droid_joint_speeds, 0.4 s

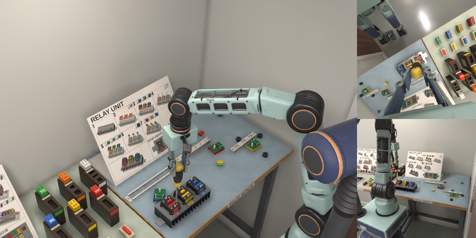R joints -6 15 26 93 -7 74 -138, 440 216 282, -1 0 -100, 15 99 -1, 31. Torso joints 365. Base. Camera -337 883 1382, 58 -49 -65, -62 -78 4

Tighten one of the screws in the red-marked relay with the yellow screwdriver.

[0.00, 0.01, 0.00, 0.00, 0.00, -0.01, -0.01, 0.84, 0.000, 0.000, 0.000, 0.000]
